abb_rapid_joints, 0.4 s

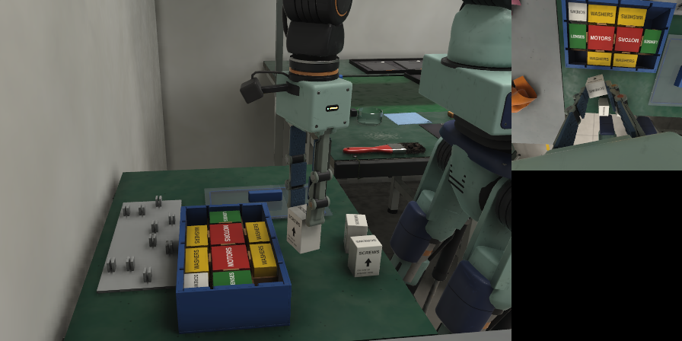R joints -16 35 17 120 -22 28 30, 391 211 905, 1 0 -100, 33 -94 0, 40. Torso joints 430. Camera 530 823 1217, -10 -92 -39, -99 11 0
MoveAbsJ [-16.2,35.4,16.8,119.5,-22.0,27.5,30.4], vmax, fine, tool0;
g_MoveTo 39.8;
Set_torso [430.3];

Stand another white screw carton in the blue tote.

MoveAbsJ [-5.4,37.3,16.3,110.6,-17.8,34.2,24.2], vmax, fine, tool0;
g_MoveTo 30.4;
